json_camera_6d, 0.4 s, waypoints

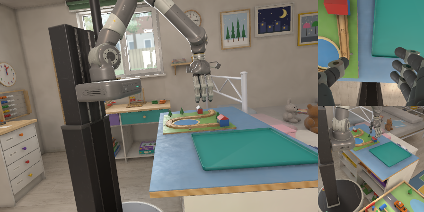R 213 -51 971, 10 98 17, -3 17 -98, 95, tips 0 -61 176, 30 58 178, 0 58 178, -30 58 178. Base. Camera 1121, -10 -98 -17
{"arm": {"position": [0.213, -0.051, 0.971], "rotation": [0.994, -0.094, -0.052, -0.035, 0.173, -0.984], "gripper": 0.095, "thumb": [0.000, -0.061, 0.176], "index": [0.030, 0.058, 0.178], "middle": [0.000, 0.058, 0.178], "ring": [-0.030, 0.058, 0.178]}, "base": [0.000, 0.000, 0.000]}

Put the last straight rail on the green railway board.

{"arm": {"position": [0.216, -0.052, 0.924], "rotation": [0.995, -0.091, -0.051, -0.036, 0.169, -0.985], "gripper": 0.096, "thumb": [0.000, -0.061, 0.176], "index": [0.030, 0.058, 0.178], "middle": [0.000, 0.058, 0.178], "ring": [-0.030, 0.058, 0.178]}, "base": [0.000, 0.000, 0.000]}
